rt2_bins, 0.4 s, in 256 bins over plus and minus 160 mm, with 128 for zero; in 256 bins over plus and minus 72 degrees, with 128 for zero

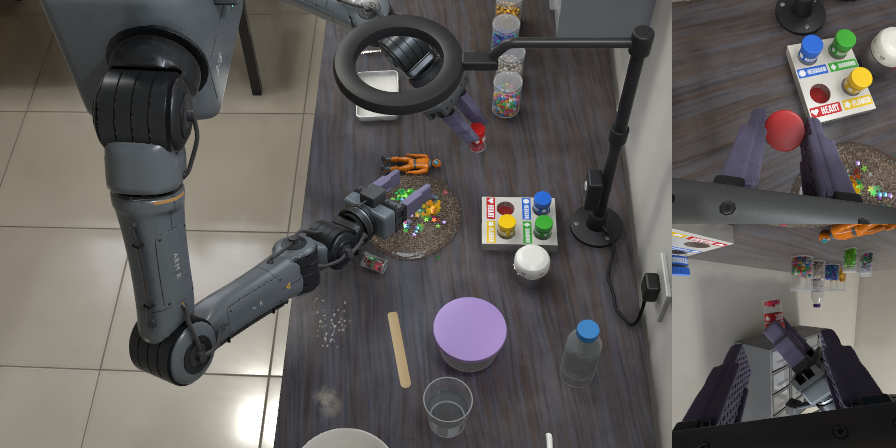R 345 30 136, 59 78 -22, -81 56 -17, 60. L 458 162 144, 62 -26 -75, -39 -92 0, 31. Base. Camera 421 -1015 1498, -12 57 -81, 99 10 -8

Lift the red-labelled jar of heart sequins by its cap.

0 157 171 117 128 128 128 92 82 94 135 126 124 125 255 128 128 128
